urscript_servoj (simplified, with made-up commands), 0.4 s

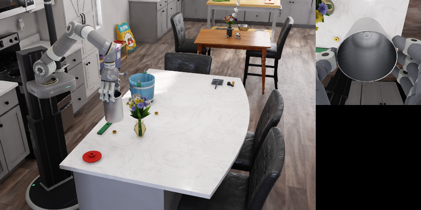R joints -32 42 -46 66 -1 99 23, 707 73 401, 1 0 -100, 45 -89 0, 101, tips 0 -65 176, 30 49 178, 0 60 178, -30 54 178. Torso joints 955. Base. Camera 2140 -974 1234, -63 62 -46, 71 71 -1
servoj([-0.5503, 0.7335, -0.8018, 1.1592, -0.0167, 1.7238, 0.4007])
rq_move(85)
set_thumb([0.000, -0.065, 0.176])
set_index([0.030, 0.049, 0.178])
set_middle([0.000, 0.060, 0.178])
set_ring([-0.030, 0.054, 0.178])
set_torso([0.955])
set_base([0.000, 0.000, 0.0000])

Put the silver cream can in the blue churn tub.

servoj([-0.6689, 0.5631, -0.8202, 1.2215, -0.1700, 1.8385, 0.2482])
rq_move(110)
set_thumb([0.000, -0.032, 0.174])
set_index([0.030, 0.039, 0.177])
set_middle([0.000, 0.034, 0.176])
set_ring([-0.030, 0.037, 0.177])
set_base([0.000, 0.000, -0.0001])
